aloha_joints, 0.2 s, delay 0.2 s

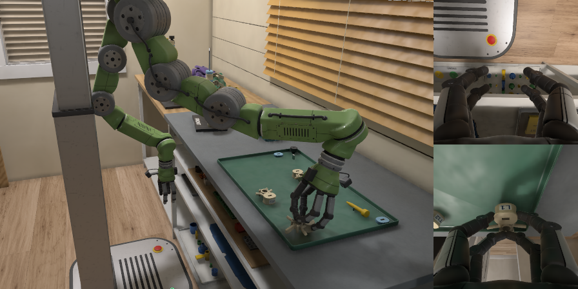R joints 41 24 34 36 109 142 169, 395 -551 793, -37 -1 -93, 3 -100 0, 34, tips 18 -25 146, 18 25 146, -18 5 140, -18 -5 140. L joints -4 -18 -12 86 162 66 76, 208 188 479, 0 0 -100, 0 100 0, 59, tips 18 38 146, 18 -38 147, -18 -38 146, -18 38 147. Torso joints 667. Base. Camera -92 -1198 1320, 33 86 -39, 94 -35 2
[-0.068, -0.318, -0.209, 1.506, 2.828, 1.150, 1.324, 0.47, 0.018, 0.038, 0.146, 0.018, -0.038, 0.147, -0.018, -0.038, 0.146, -0.018, 0.038, 0.147, 0.708, 0.415, 0.598, 0.631, 1.900, 2.480, 2.943, 0.27, 0.018, -0.025, 0.146, 0.018, 0.025, 0.146, -0.018, 0.005, 0.140, -0.018, -0.005, 0.140, 0.667, 0.000, 0.000, 0.000]

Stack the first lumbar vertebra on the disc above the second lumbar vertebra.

[-0.066, -0.317, -0.209, 1.506, 2.828, 1.150, 1.322, 0.47, 0.018, 0.038, 0.146, 0.018, -0.038, 0.147, -0.018, -0.038, 0.147, -0.018, 0.038, 0.147, 0.586, 0.242, 0.925, 0.590, 1.727, 2.664, 2.687, 0.15, 0.018, -0.012, 0.143, 0.018, 0.005, 0.140, -0.018, 0.007, 0.142, -0.018, -0.007, 0.142, 0.667, 0.000, 0.000, 0.000]
